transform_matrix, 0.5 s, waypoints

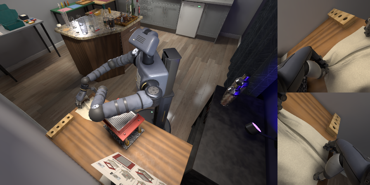R 615 -83 16, 4 -2 -100, 66 75 1, 86, tips 15 -4 124, 21 97 126, 4 97 125, -12 99 122, -28 98 106. L 489 58 44, 4 -2 -100, -69 -73 -1, 0, tips 15 -36 125, 20 -50 125, 4 -49 125, -13 -47 122, -28 -90 109. Base. Camera 227 688 950, -10 -65 -75, -98 18 -2
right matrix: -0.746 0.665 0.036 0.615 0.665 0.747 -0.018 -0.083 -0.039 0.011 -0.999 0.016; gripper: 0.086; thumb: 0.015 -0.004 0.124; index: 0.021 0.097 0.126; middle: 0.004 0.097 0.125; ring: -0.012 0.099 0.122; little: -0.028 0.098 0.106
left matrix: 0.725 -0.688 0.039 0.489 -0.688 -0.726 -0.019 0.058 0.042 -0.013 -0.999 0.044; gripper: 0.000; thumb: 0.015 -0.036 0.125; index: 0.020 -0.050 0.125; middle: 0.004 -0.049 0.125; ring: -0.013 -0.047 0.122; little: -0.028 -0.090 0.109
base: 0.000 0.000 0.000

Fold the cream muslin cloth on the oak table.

right matrix: -0.746 0.665 0.038 0.620 0.665 0.747 -0.015 -0.078 -0.039 0.014 -0.999 0.032; gripper: 0.046; thumb: 0.015 0.015 0.125; index: 0.021 0.079 0.125; middle: 0.004 0.079 0.125; ring: -0.012 0.078 0.122; little: -0.027 0.080 0.109
left matrix: 0.725 -0.688 0.039 0.489 -0.688 -0.726 -0.019 0.059 0.042 -0.013 -0.999 0.045; thumb: 0.016 -0.050 0.120; index: 0.020 -0.042 0.122; middle: 0.004 -0.047 0.123
